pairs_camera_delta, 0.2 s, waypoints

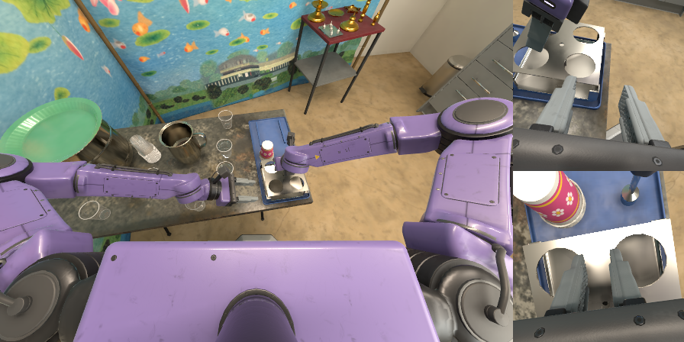R 105 -26 710, -6 4 100, 99 -14 7, 27. L -16 69 591, 86 10 51, 16 88 -44, 50. Base. Head 0 63. Camera 697, 0 -45 -89

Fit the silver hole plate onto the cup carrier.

R: position x=+0 y=+0 z=+1 rotation rx=+0.0 ry=+0.0 rz=+0.0 grip=-10 | L: position x=+0 y=+0 z=+0 | base forward=+0 left=+0 turn_left=+0.0
